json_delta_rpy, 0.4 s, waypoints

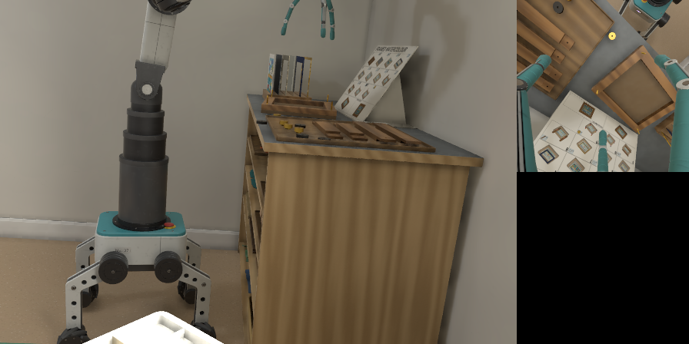R 511 -117 1073, 0 0 -100, 0 100 0, 175, tips 0 -96 200, 83 48 200, -83 48 200. Base. Camera -31 -1727 1016, 24 94 -23, 97 -22 8

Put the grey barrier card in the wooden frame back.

{"arm": {"position": {"x": -1.4, "y": 11.5, "z": -0.2}, "rotation": {"roll": 0.1, "pitch": 0.0, "yaw": 3.5}, "grip": 0.92, "thumb": {"thumb_x": 0.0, "thumb_y": 12.0, "thumb_z": 0.0}, "index": {"index_x": -10.0, "index_y": -6.0, "index_z": 0.0}, "middle": {"middle_x": 10.0, "middle_y": -6.0, "middle_z": 0.0}}}
